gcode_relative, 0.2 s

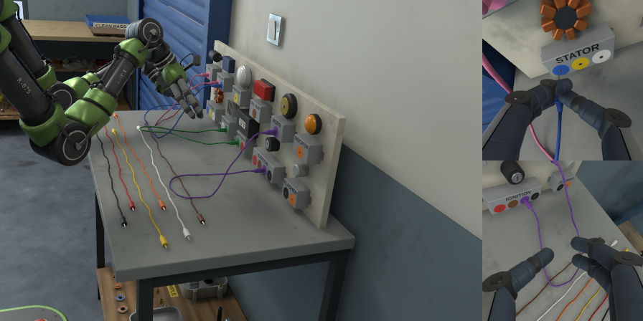R 577 -22 185, 38 -65 -66, -53 -74 42, 20, tips 0 -19 145, 12 18 147, -12 18 147. L 687 417 75, 82 8 -57, -19 -90 -40, 0, tips 0 3 142, 12 2 144, -12 -14 148. Base. Camera 229 -1190 580, 35 85 -39, 93 -34 9

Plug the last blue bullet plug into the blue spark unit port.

T1 G91 G1 X-6.5 Y-46.2 Z-5.4 A-1.5 B-1.7 C-11.1 S19.7
T2 G91 G1 X8.7 Y-0.1 Z-10.1
